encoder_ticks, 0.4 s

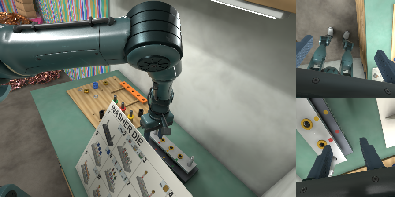R joints 50 118 -106 99 -73 37 -41, 101 -624 96, 0 -1 -100, -20 98 -1, 49. L joints 116 8 -92 75 114 -98 68, 457 -15 438, 0 0 -100, 0 -100 0, 110. Torso joints 486. Base. Camera -308 -421 637, 74 -28 -62, -26 -96 12
2611,3388,845,3175,1214,2466,1579,49,3366,2139,1001,2897,3350,931,2822,110,486,0,0,2048

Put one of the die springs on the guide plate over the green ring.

2526,3353,965,3287,1075,2470,1999,44,3366,2139,1001,2897,3350,931,2822,110,486,0,0,2048
